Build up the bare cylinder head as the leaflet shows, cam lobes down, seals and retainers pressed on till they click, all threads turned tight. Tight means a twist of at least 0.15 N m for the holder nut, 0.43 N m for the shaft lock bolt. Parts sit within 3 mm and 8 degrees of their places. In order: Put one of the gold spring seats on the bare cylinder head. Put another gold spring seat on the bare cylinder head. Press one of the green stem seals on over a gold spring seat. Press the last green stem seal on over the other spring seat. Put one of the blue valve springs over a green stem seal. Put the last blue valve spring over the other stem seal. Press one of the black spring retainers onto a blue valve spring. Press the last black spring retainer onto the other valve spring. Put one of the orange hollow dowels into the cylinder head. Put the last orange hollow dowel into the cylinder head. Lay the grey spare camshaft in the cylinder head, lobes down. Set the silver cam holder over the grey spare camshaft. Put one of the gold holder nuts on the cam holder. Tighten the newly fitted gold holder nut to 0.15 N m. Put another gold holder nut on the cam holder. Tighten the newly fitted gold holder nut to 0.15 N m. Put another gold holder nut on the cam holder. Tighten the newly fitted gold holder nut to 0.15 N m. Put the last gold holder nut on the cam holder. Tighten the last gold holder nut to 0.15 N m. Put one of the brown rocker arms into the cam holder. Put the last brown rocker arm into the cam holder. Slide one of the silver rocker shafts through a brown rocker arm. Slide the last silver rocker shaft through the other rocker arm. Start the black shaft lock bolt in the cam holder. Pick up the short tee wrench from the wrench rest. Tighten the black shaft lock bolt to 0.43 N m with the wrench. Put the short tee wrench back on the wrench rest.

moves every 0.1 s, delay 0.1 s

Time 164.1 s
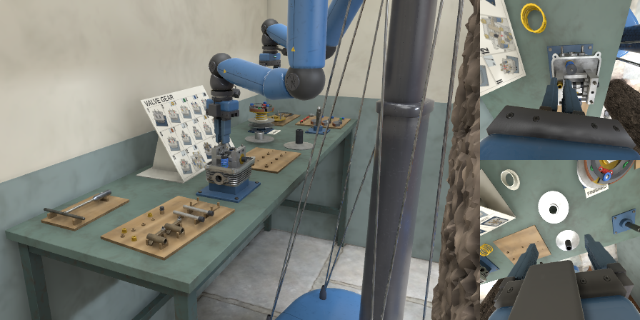C517 R529557710500600500560500580094e571514644 L483584571500600500585500447014e537529512

L500500500500456500500
L500500500500479500500
hold
hold
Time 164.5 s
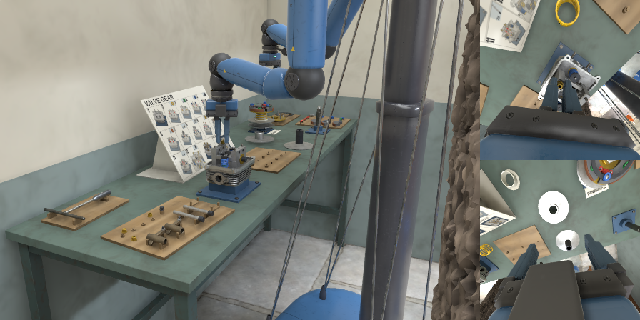C517 R529557710500600500560500580094e571514644 L483584571500600500600500495014e537529512

L500500499500501500486
hold
hold
hold
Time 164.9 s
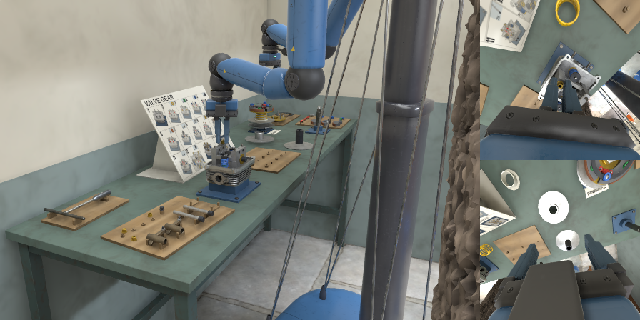C517 R529557710500600500560500580094e571514644 L483584571500600500600500495014e537529512

hold
hold
L501499500500504500500
L501500500501524500500
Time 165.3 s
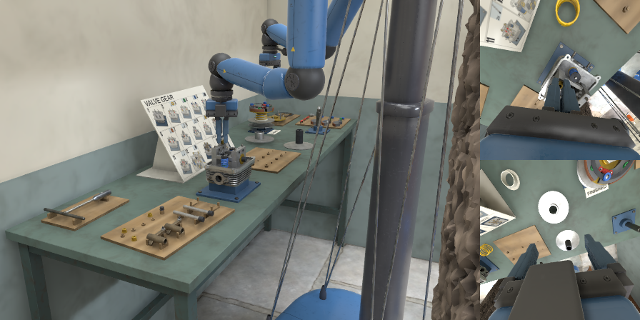C517 R529557710500600500560500580094e571514644 L483584571500600500600500494009e537529512

L501500500501545500500
L501500500500555500500
L501500500500557500500
L501500500500557500500
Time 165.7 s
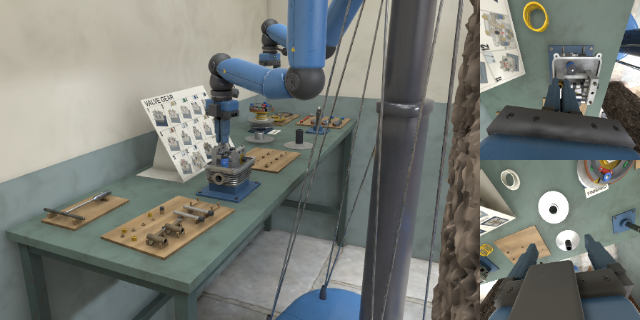C517 R529557710500600500560500580094e571514644 L483584571500600500566500425009e537529512

L501500500500557500500
L501500500500557500500
L501500500500557500500
L501500500500556500500
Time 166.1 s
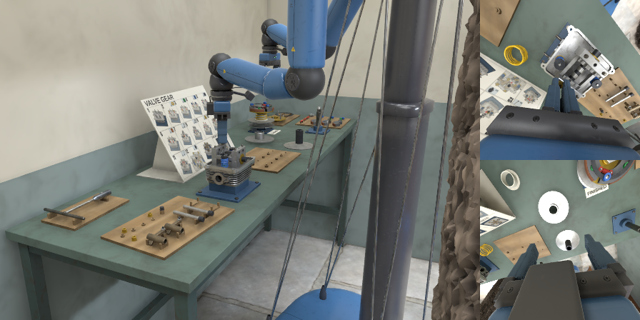C517 R529557710500600500560500580094e571514644 L483584571500600500495500400009e537529512

L501500500500557500500
L501500500500557500500
L501500499500557500500
L501500499500557500500
